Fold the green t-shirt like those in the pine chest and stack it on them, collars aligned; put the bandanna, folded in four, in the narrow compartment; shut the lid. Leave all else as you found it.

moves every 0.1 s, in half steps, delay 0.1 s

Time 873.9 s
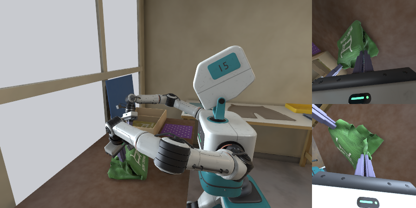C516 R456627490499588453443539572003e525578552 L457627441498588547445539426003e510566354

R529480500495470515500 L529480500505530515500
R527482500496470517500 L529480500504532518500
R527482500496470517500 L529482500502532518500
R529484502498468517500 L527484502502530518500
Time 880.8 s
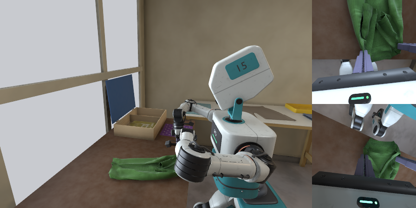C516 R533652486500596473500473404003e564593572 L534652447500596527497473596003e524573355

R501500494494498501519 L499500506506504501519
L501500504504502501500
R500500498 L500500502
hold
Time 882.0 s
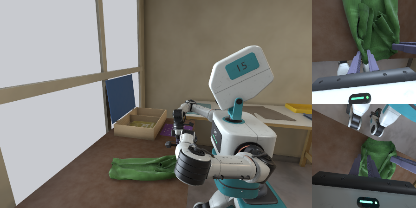C516 R533652484500595470501470405022e564594572 L534652448499595531499469595022e524574354

R497500488492500500500e504496501 L499498513508500500500
R499498486492500500500e505498503 L499498515508500500500
R497494488492500500504 L497496513508500500504
R493488495 L491488504
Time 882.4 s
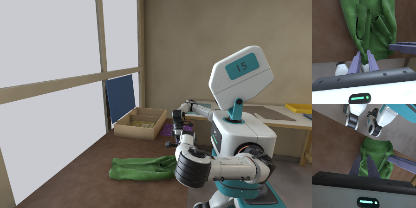C516 R533652482501594465501465406022e565594573 L533652450499594535499465594022e524575354

R489478507500500500509 L486480493500500500509
R483466516502500502500 L480466484496500501500
R476458522504500501510 L477456479496500501505
R473454525 L474454475498500498500e519482477
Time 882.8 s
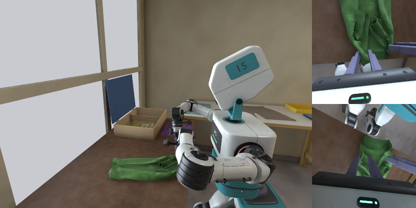C516 R530647483500593464501464407031e566593573 L530647449499593536499464593031e525574351

R471454525504500499504 L473456473496500499503
R469460526506500501500 L471460474494500501500
R469464526508500500504 L470464474492500500505
R467466528510500500500 L467466473490500500500
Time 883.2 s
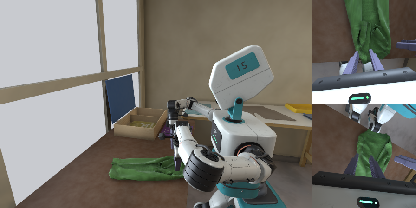C516 R524637488500594467501467406040e564589572 L525638444499594533499467594039e529571346

R465470528508500500500 L468470475492500500500
R479482517 L480482484
R493494506502500500500 L492494494498500500500
R500500500
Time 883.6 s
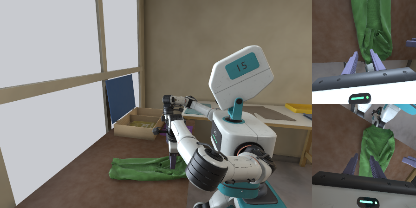C516 R518631494501596472501472404044e561586570 L518631438500596528499472596044e531569345

hold
hold
hold
R488502476502486502500
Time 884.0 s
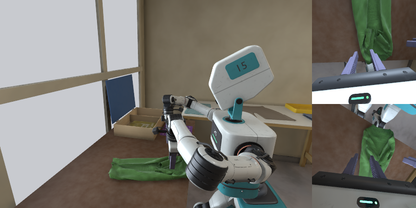C516 R518631494501596472501472404044e561586570 L518631438499596528499472596044e531569346

R475506454503474503500
R472510449503470503500e450492458
R477510454503468503497
R480512457503468503500
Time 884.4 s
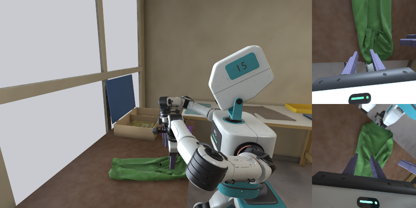C516 R513633485504597475520475405044e553585563 L518631438499596528499472596044e531569346

R481518461503470503500
R484522467503470503500
R487524470503468503500
R490528474503468503500
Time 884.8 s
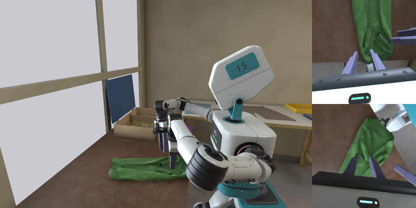C516 R509637476508597479543478412041e544586554 L518631438499596528499472596044e531569346

R490532476501472504500
R493548479501484504500
R495560485500494502500
R498540492
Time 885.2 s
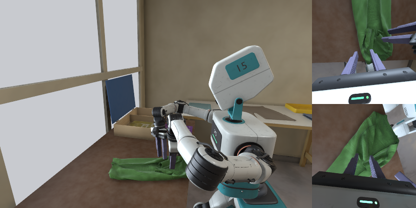C516 R508646471509598482558480421041e540590548 L518631438499596528499472596044e531569346

R500512498
hold
hold
hold
hold
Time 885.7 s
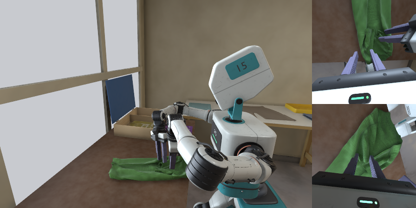C516 R507649471509598481558480421041e539592548 L518631438499596528499472596044e531569346

R501520496500500500497e500500500
R503538493500500500488
R503530495
hold
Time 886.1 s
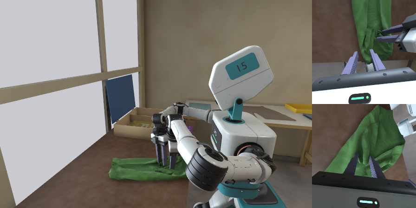C516 R508655470509598482558480421040e539593547 L518631438499596528499472596044e531570346

hold
R500500500500500500490
R500500500500500500490
hold
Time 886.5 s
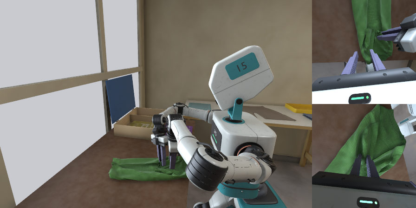C516 R508655470509598481558480421019e539594547 L518631438499596528499472596044e531569346

hold
R500500500500500500492
hold
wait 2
R500500500500500500497
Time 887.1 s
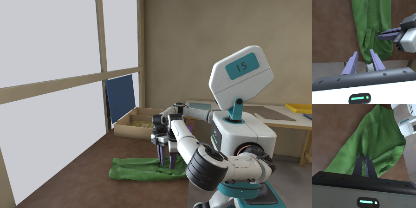C516 R508655470509598481558480421011e539594547 L518631438499596528499472596044e531569346

R500500500500500500504
R500500500500500500490
hold
hold
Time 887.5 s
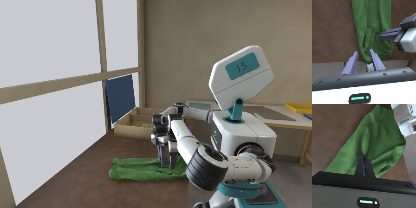C516 R508655470509598481558480421004e539594547 L518631438499596528499472596044e531569346

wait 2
R502480502494502499500
R505458503489502498500
R507454505487500497500
R508458506485500497500
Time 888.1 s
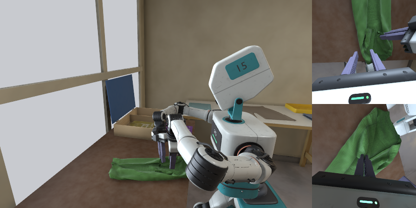C516 R509649470509597476557475422004e540593550 L518631438499596528499472596044e531569346

R507462513481500498500
R504466518479500499500
R503470522477500499500
R506472525478502501500
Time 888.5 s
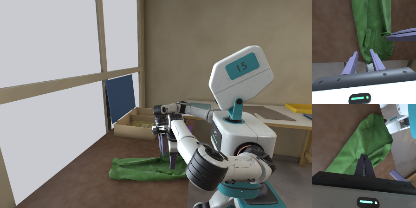C516 R510640474510591461556462427004e548594559 L518631438499596528499472596044e531570345

R506476534478502501500
R504480536480500501500
R503488522487500499500
hold
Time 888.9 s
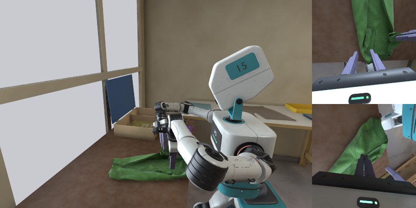C516 R511636481509585448556452432004e556597567 L518631438499596528499472596044e531570345

hold
hold
hold
R500500500
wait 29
L475516532494506501500
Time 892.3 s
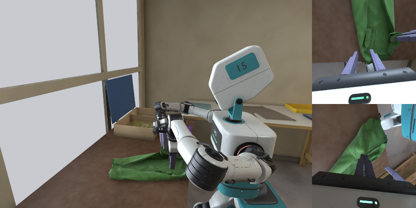C516 R511636480510585448556452432004e556597567 L518631438499596528499472596044e531569346

L453532562490510500497
L450542569488512501500e456500596
L456542559488512503500
L465542547489512505500
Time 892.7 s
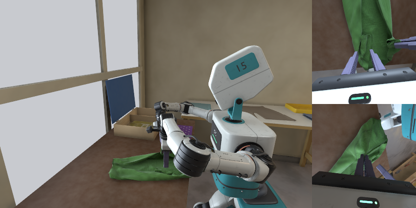C516 R511636481510585448556452432004e556597567 L510637449502598521505479598041e523570360

L474546539491510504500
L482548531494506501500
L487546525
L493530514
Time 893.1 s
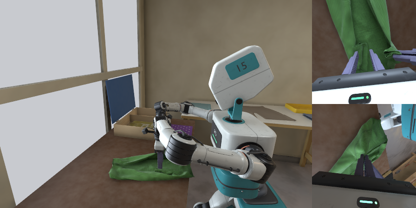C516 R511636480510585448556452432004e556597567 L504647458502599514513486598041e518573375

hold
hold
hold
hold
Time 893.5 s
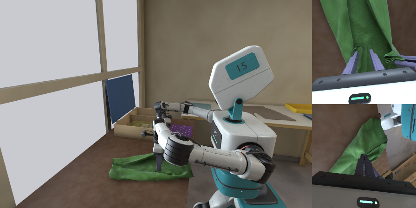C516 R511636480510585448556452432004e556597567 L503651459501599514513486598041e517575377

hold
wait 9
L502522498490500502500
L503538495482500502491
L502528498486500501500
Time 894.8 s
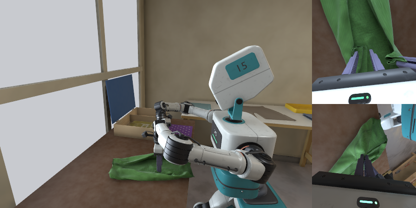C516 R511636480510585448556452432004e556597567 L504655459501600507513493599041e516576381

hold
L500502500
hold
hold
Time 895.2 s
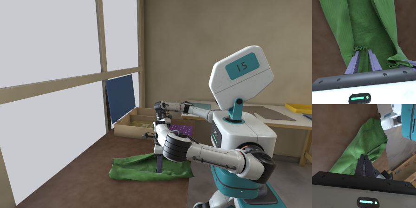C516 R511636480510585448556452432004e556597567 L504656459500600505513495599032e516576383

L500500500502500500497
hold
L500502500500500500500
L500502502500500500490
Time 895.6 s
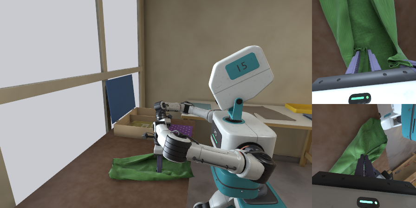C516 R511636480510585448556452432004e556597567 L504656459500600505513495599030e516576382

L500500500500500500490
L500500500
hold
L500500500500500500490
L500500500500500500490
L500500500500500500490
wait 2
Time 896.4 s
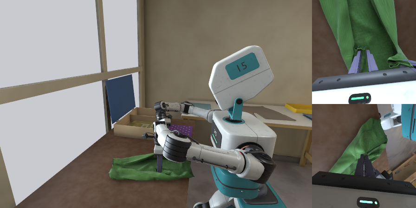C516 R511636480510585448556452432004e556597567 L504656459500600505513495599020e516576382

hold
L500502500500500500497
hold
hold
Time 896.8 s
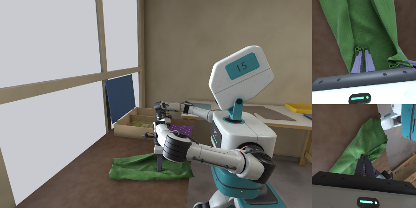C516 R511636480510585448556452432004e556597567 L504656459500600505513495599008e516576382

L500500502500500500503
L500500502500500500495
hold
hold
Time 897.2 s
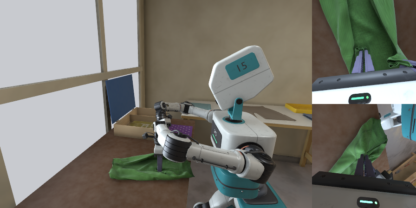C516 R511636480510585448556452432004e556597567 L504656459500600505513495599007e516576382

hold
hold
hold
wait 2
L502480502506504499500
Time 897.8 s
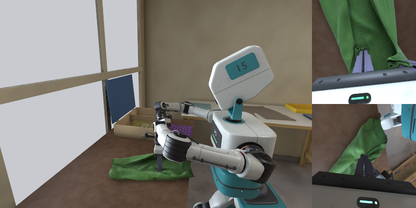C516 R511636480510585448556452432004e556597567 L504656459500600505513495599004e516576382

L505460503512508499500
L507456505514510499500e507484470
L508462506514510497500
L508472506512508497500
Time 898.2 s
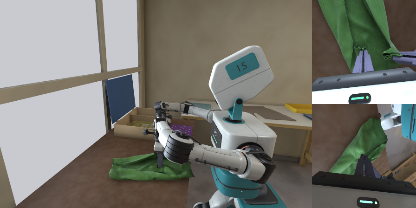C516 R511636480510585448556452432004e556597567 L505649460501599514518486597004e517574378

L506482507514510499500
L507492511516514498500
L509500514518518498500
L510502518518520498500
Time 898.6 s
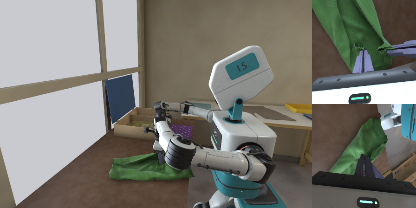C516 R511636480510585448556452432004e556597567 L507645462504597524527475593004e518575372

L511504520518522498500
L513506522518522498500
L511506522518520498500
L509510521516518500500
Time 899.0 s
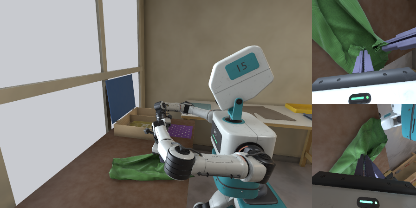C516 R511636480510585448556452432004e556597567 L509646466511593536541463583004e517581368

L507516521513516501500
L507522521511514502500
L506524519511514502500
L505516511
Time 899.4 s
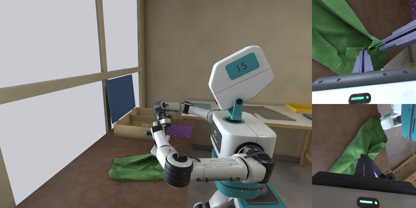C516 R511636480510585448556452432004e556597567 L510650471515589543551456574004e516587368

hold
hold
L500500500500502500500
hold
